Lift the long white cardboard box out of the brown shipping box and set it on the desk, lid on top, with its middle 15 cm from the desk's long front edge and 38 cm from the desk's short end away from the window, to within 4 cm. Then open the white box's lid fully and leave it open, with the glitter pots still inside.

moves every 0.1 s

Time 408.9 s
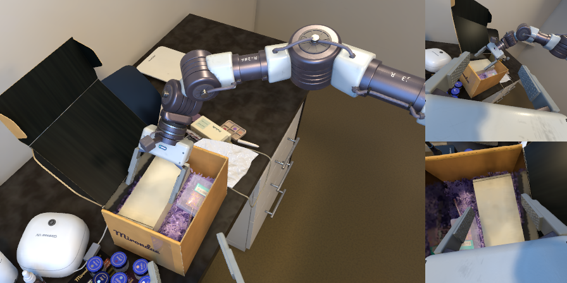C549 R464689371467581451408483536099e551614399 L491642313469507595592479532104e531654187

R500515500
R501513500500501500500
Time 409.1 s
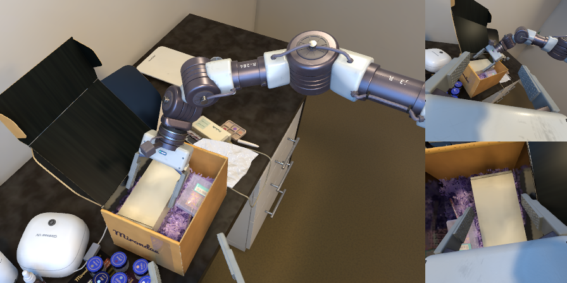C549 R464693371466580452408483536099e550617399 L491641313469507595592479532104e531654187

R501510500500500499500
R502510500499500498500
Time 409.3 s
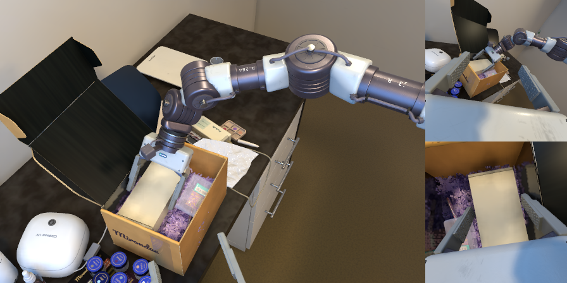C549 R464696371466581452408483537099e550618398 L491641313469507595592479532104e531654187

R502509499498500495500
R504508500497500492500
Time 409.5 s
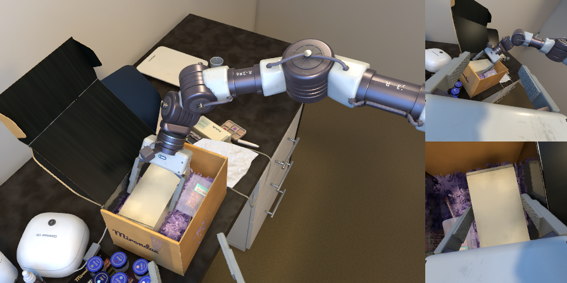C549 R464698371469581451408487537099e548619395 L491641313469507595592479532104e531654187

R503507499496501490500
R504506499496501490500
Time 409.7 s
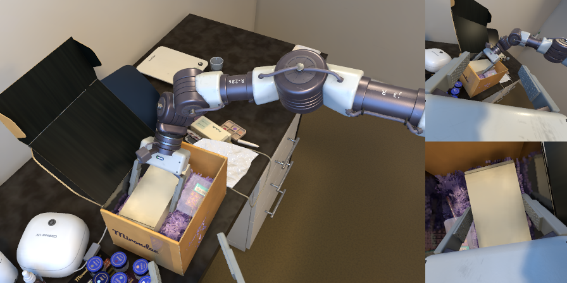C549 R464699371473582449407492537099e543621387 L491641313469507595592479532104e531654187

R503502498498500494500
L502499500
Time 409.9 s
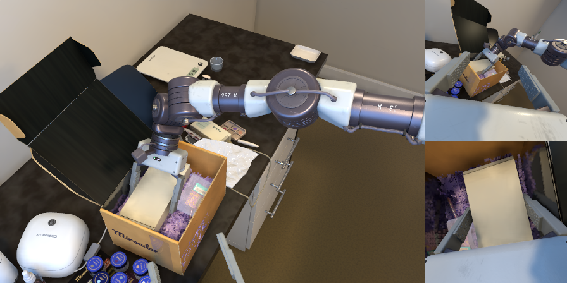C549 R464700370479582447407500537099e541624381 L491642313469507595592479532104e531654187

hold
R503499500500500500490
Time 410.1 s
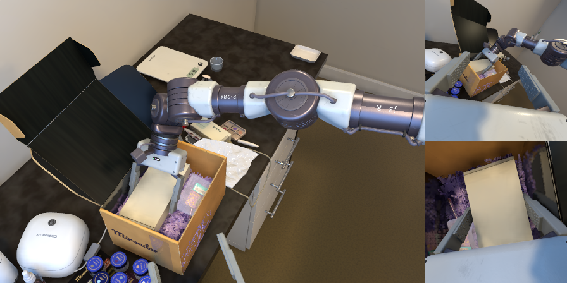C549 R464700370479582447407500537099e541624380 L491641313469507595592479532104e531654187

R503499500
hold
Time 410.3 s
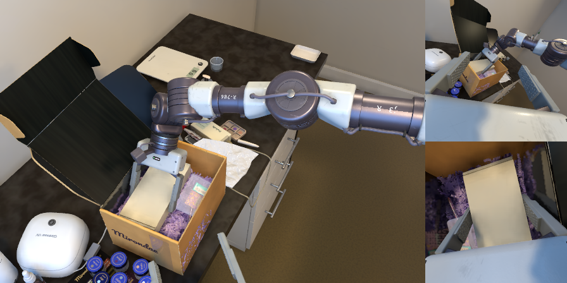C549 R464700371479582447407500537093e540624380 L491641313469507595592479532104e531654187

hold
hold
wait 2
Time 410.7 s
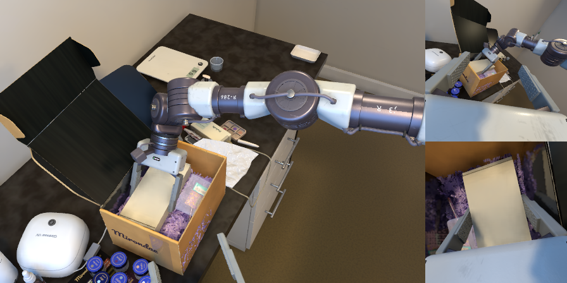C549 R464700371479582447407500537093e541624380 L491641313469507595592479532104e531654187

hold
R505499499
hold
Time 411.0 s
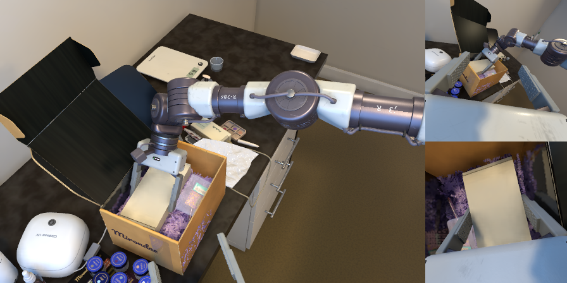C549 R464700370479582447407500537093e541624380 L491641313469507595592479532104e531654187

hold
hold
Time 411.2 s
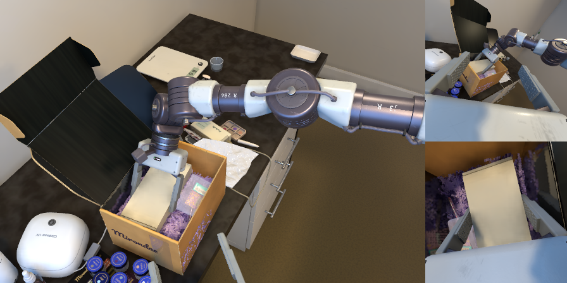C549 R465700370479582447407500537093e541623381 L491641313469507595592479532104e531654187

R503491500e499497498
R503482499e499490501
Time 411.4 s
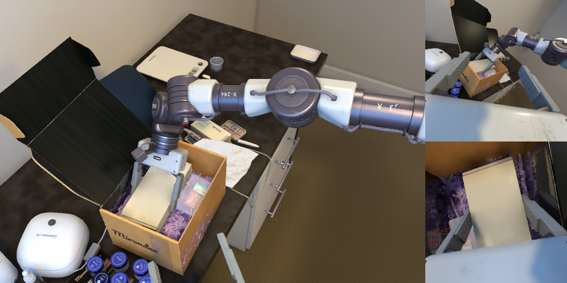C549 R465699370479582447407500537093e541623381 L491641313469507595592479532104e531654187

R504472499e501482505
R506466499e504476510
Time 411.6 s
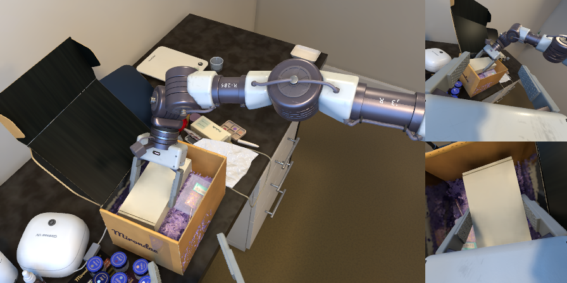C549 R465693370479582447407500537093e541619382 L491642313469507595592479532104e531655187

R507460498e505472512
R509458498e506472512
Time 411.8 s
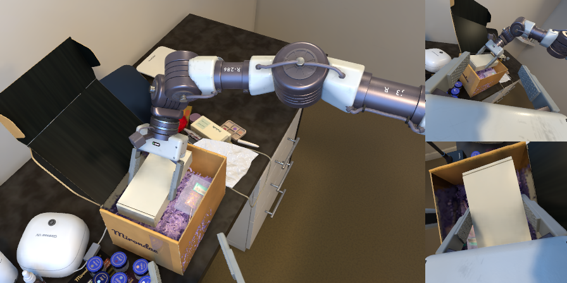C549 R466685370479582447407500537093e542613386 L491641313469507595592479532104e531654187

R509458497e506474509
R508460497e505476506
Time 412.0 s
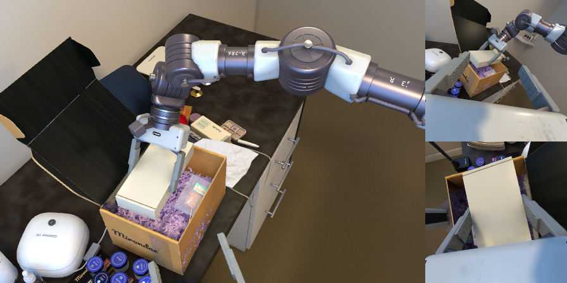C549 R467677370479582447407500537093e544607389 L491641313469507595592479532104e531654187

R506474498
hold
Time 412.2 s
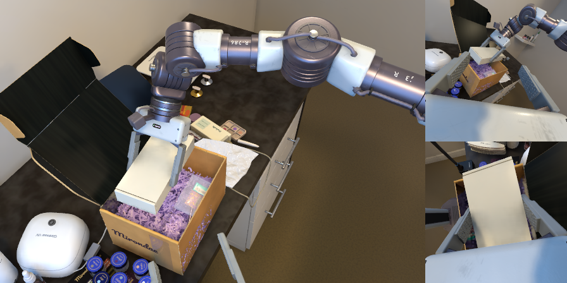C549 R468672369479582447407500537093e545603390 L491641313469507595592479532104e531654187

hold
hold
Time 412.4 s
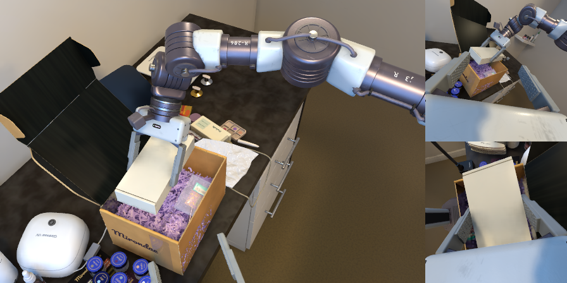C549 R467672369479582447407500537093e545603389 L491641313469507595592479532104e531654187

hold
hold
hold
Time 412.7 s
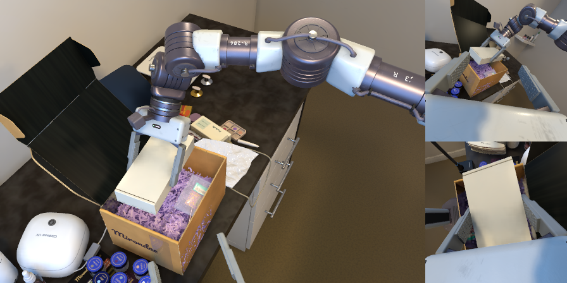C549 R467672369479582447407500537093e545603389 L491641313469507595592479532104e531654187

R516498517499508500500
R528496536499516499500
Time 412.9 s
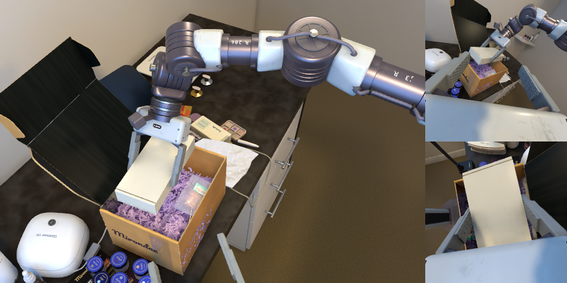C549 R468672369479582447407500538093e547604393 L491641313469507595592479532104e531654187

R537493551499520500500
R537494550499519500500
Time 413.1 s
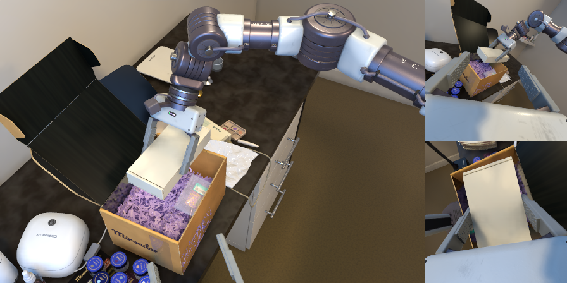C549 R475671381470582451415501553093e559606408 L491641313469507595592479532104e531654187

R534495548500519500500
R531497545500519499500
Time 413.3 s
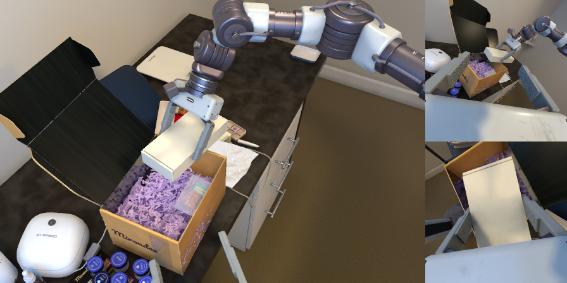C549 R481671389465582454421501562093e570608418 L492641314469507595592479532104e531654187

R528500545500520499500
R527502547499520499500
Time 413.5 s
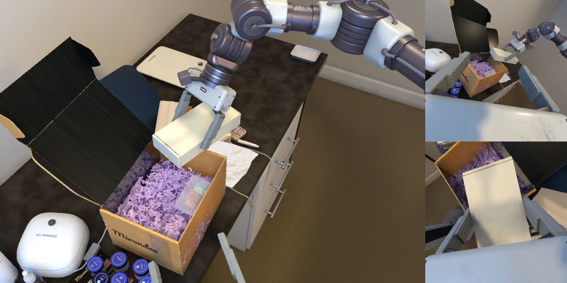C549 R488670401458582461433501574093e579610424 L491641313469507595592479532104e531654187

R526505548499519500500
R524506549500519500500
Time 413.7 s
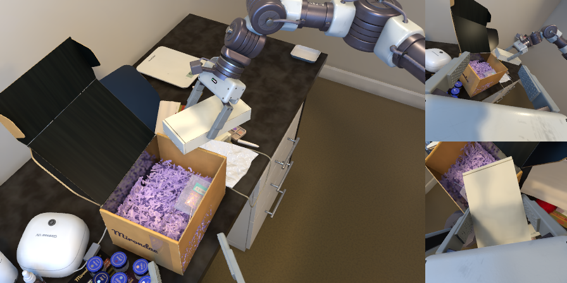C549 R493671411454582466444502583093e587611428 L491641313469507595592479532104e531654187

R522508549500520500500
R520509547500520500500
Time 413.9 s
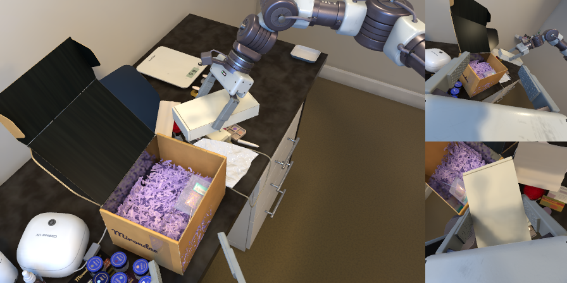C549 R497673421449582473456502590093e594613431 L492641313469507595592479532104e531654187

R520511547500520500500
R520511548501519500500
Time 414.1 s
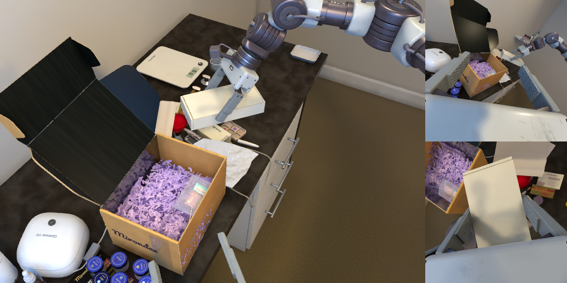C549 R500675428447582479466503594093e599615432 L492641313469507595592479532104e531654187

R521512548501519500500
R521515547500520500500
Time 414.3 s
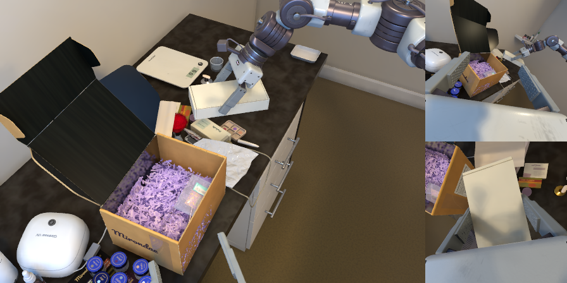C549 R504678439445582486479502598093e604616434 L492641313469507595592479532104e531654187

R521518546500520500500
R521521546500519500500
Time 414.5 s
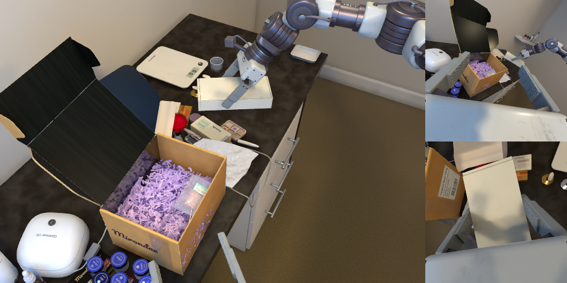C549 R509682451443582496497503600093e607618434 L492641313469507595592479532104e531654187

R522524545501518500500
R522527543501518500500
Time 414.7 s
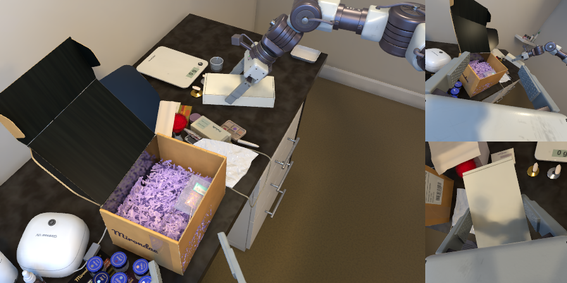C549 R513687460443582503510503599093e610620434 L492641313469507595592479532104e531654187

R523530543501519500500
R522532541500519500500
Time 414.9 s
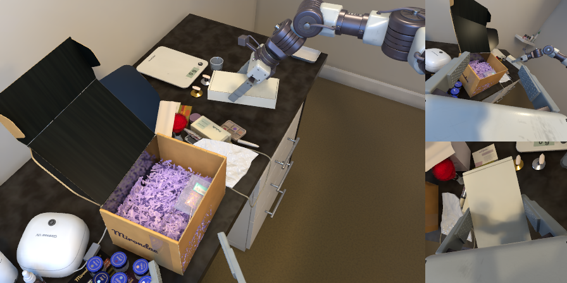C549 R517694469444582511523502597093e612623434 L492641313469507595592479532104e531654187

R522534540500518500500
R521533538500517500500
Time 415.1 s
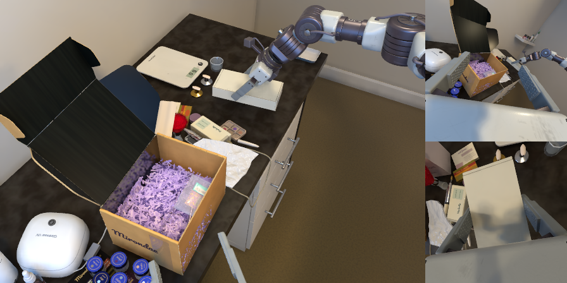C549 R521701478446582518535503593093e611627434 L492641313469507595592479532104e531654187

R518531533501515500500
R515528525501512500500
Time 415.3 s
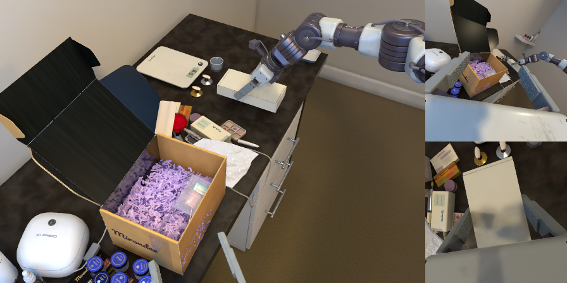C549 R525708486448582524546503589093e610630433 L492641313469507595592479532104e531654187

R509523515501508500500
R505519508500504500500
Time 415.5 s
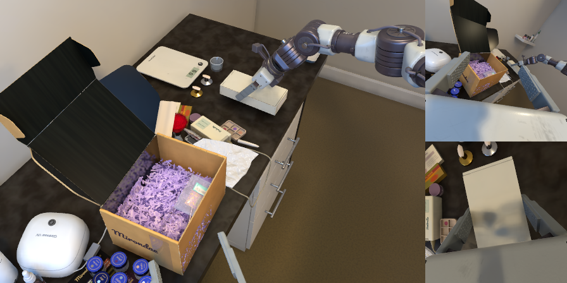C549 R527712489450582527550502586093e608633432 L492641313469507595592479532104e531654187

R502516502
R502515500500501500511
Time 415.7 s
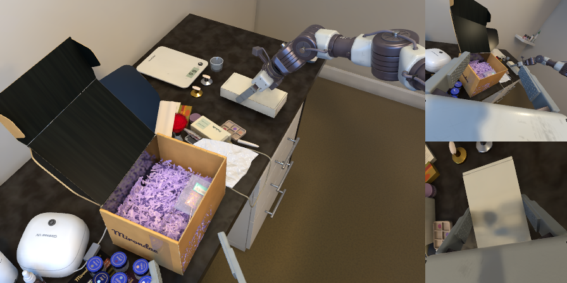C549 R528717491450582528552503585093e606635431 L492641313469507595592479532104e531654187

R500509498
hold
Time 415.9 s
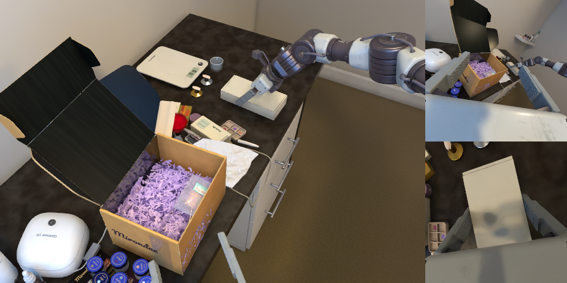C549 R528720491450582528553503585099e605636431 L492641313469507595592479532104e531654187

R501499499
hold
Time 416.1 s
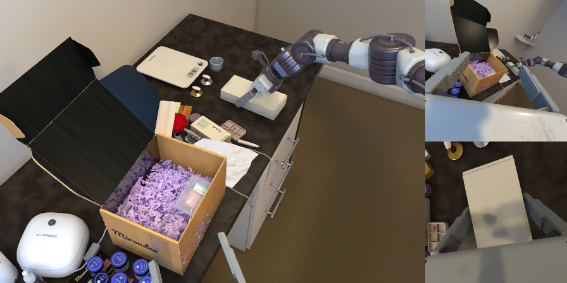C549 R528720491450582528553503585104e605637431 L492641313469507595592479532104e531654187

hold
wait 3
R499498498
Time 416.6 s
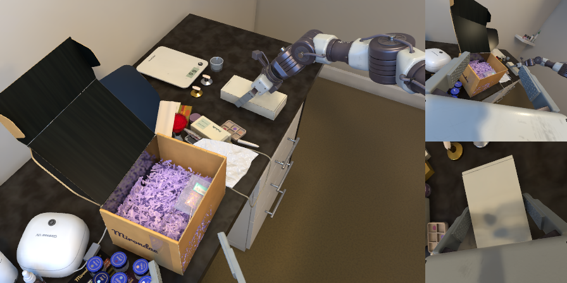C549 R528720491450582528553503585104e605637431 L492641313469507595592479532104e531654187

R498498498
hold
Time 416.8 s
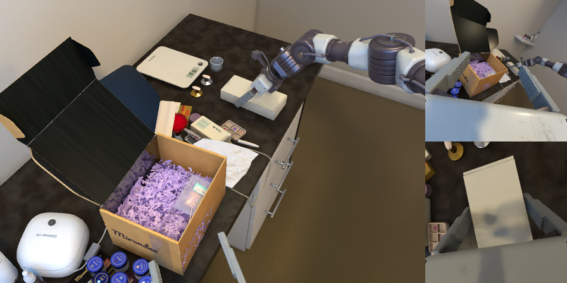C549 R527720491450582528553503585104e605636430 L492641313469507595592479532104e531654187

hold
hold
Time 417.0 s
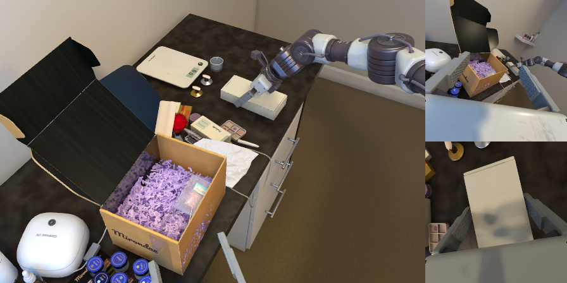C549 R527720491450582528553503585104e605636430 L492641313469507595592479532104e531654187

R503497498504500505500
R505493497507500511500
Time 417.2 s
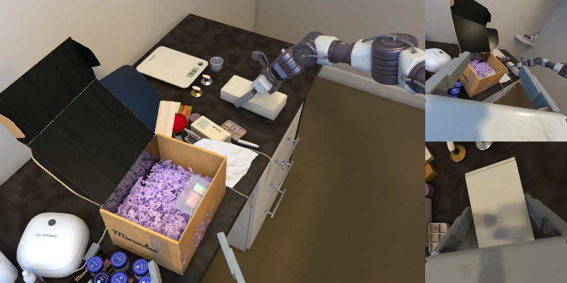C549 R527719490447579531553502585104e607637431 L491642313469507595592479532104e531654187

R508491497508500514500
R507489496508500515500
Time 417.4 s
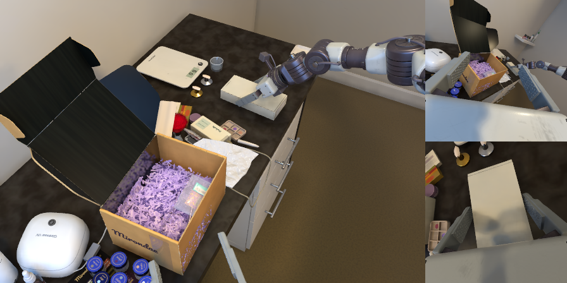C549 R529717490440572535552503585104e617638432 L492641313469507595592479532104e531654187

R506490496508501515500
R506491496509501515500
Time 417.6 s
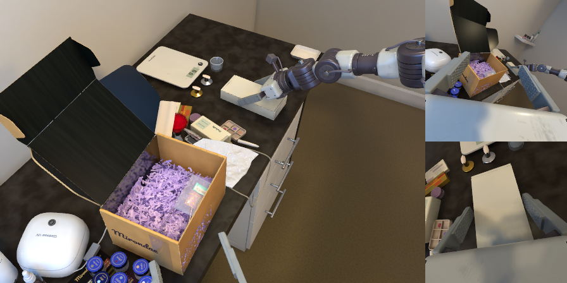C549 R530715489433563539553504585104e624640431 L492641313469507595592479532104e531654187

R506490496509500514500
R507490496509500514500e517507496
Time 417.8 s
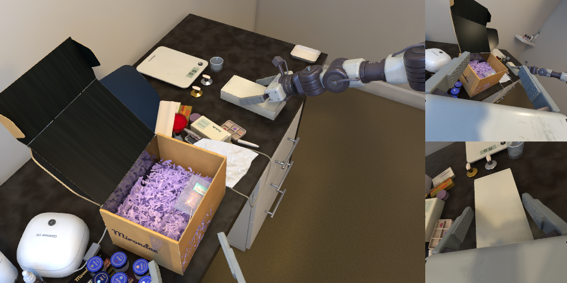C549 R531714488427553543553503585104e629641430 L492641313469507595592479532104e531654187

R507489496508500515500
R507492496508500514500
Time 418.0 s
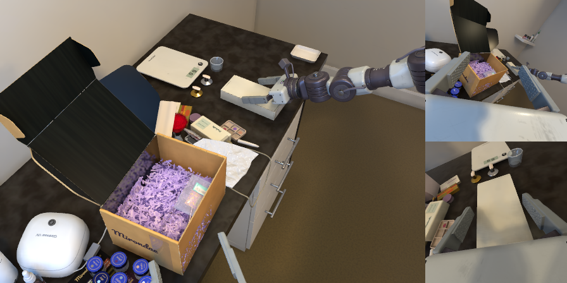C549 R533712488422544546552504585104e632643430 L492641313469507595592479532104e531654187

R504499497505500509500
R500506499
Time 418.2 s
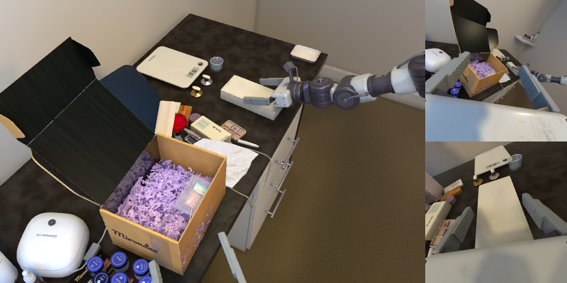C549 R533712488420538547552505585104e633645429 L492641313469507595592479532104e531654187

R497506501
R495503502
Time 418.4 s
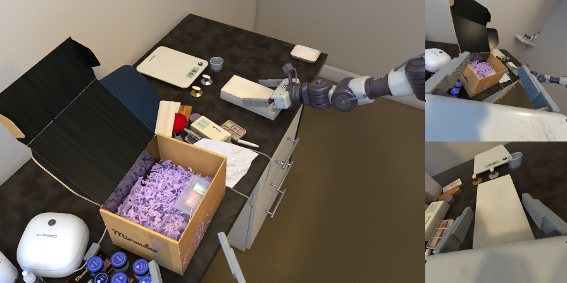C549 R532714488420538547552505585104e632647428 L492641313469507595592479532104e531654187

R495500502
R496499503
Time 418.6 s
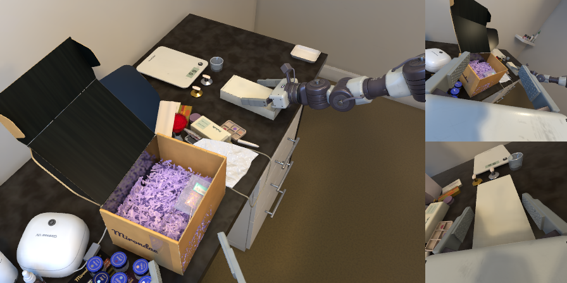C549 R531714489420538547552505585104e631648428 L492641313469507595592479532104e531654187

R497498502
R498497501
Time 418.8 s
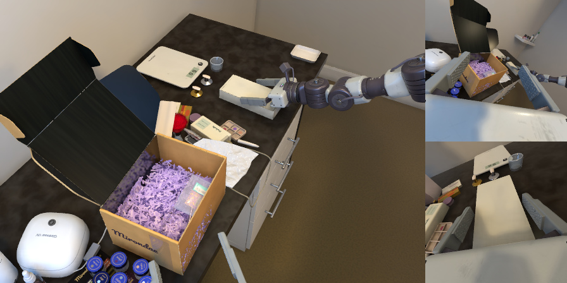C549 R531713489420538547552505585104e630648428 L492641313469507595592479532104e531654187

R499495499
R500494499
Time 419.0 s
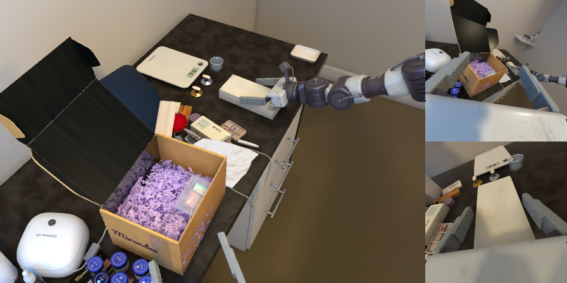C549 R530713489420538547552505585104e630647428 L492641313469507595592479532104e531654187

R500495500
R498498501
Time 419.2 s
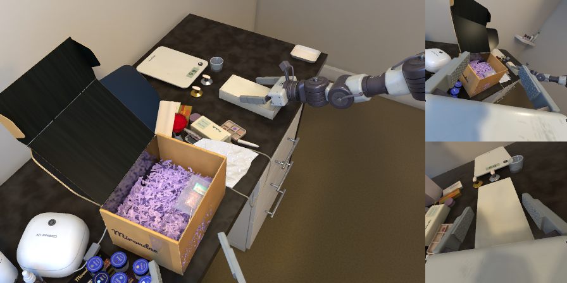C549 R530712489420538547552505585104e630647428 L492641313469507595592479532104e531654187

R498501501
R499503500
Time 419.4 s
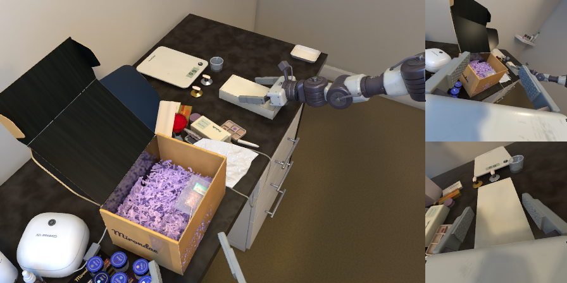C549 R530713490420538547552505585104e630647428 L492641313469507595592479532104e531654187

R501502499
hold
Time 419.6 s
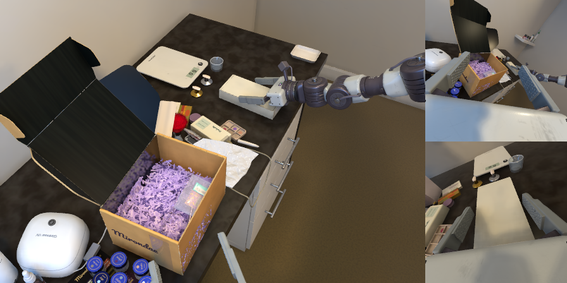C549 R530713490420538547552505585104e629648428 L492641313469507595592479532104e531654187

R501501498501500500485
hold
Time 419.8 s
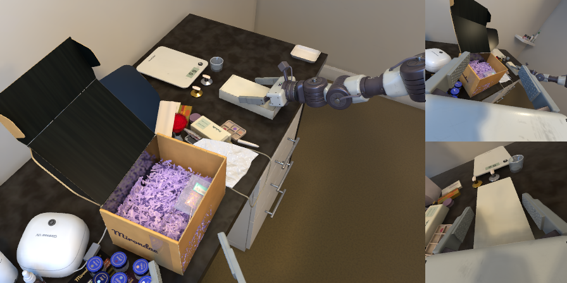C549 R530713490420538547552504585104e629648428 L492641313469507595592479532104e531654187

R501501499500500501500
hold
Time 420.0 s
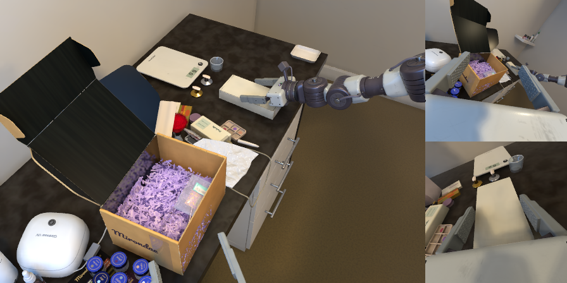C549 R530713490420538547552504585093e629648428 L492641313469507595592479532104e531654187

hold
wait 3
R501500499499500502500
